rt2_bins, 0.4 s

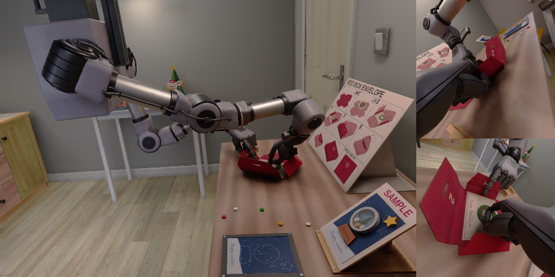R 595 -49 15, -1 -8 -100, -35 93 -7, 0, tips 33 78 95, 26 110 121, 5 40 64, -11 38 59, -27 36 55. L 494 92 7, 17 -31 -94, -43 83 -35, 0, tips 33 -78 94, 27 -113 120, 5 -40 63, -11 -37 59, -27 -36 55. Base. Camera 315 -911 456, 3 94 -33, 99 -7 -10

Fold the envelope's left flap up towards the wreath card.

0 128 128 128 128 128 128 255 128 128 128 128 128 128 128 128 128 128 128 128 128 128 128 135 122 123 128 128 128 255 127 128 128 128 128 128 128 127 128 128 128 128 128 128 128 128 128 128
